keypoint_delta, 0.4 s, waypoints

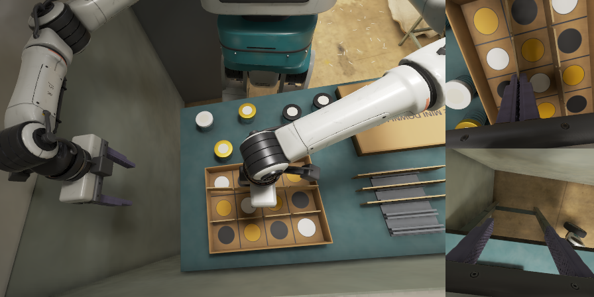R -324 486 113, 0 100 0, -8 0 100, 90. L 21 558 106, 0 100 0, -1 0 -100, 2. Base. Camera 1425, -13 92 37, 99 14 0

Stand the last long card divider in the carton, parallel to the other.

R500500500 L500527500502500504498500495 B500500500
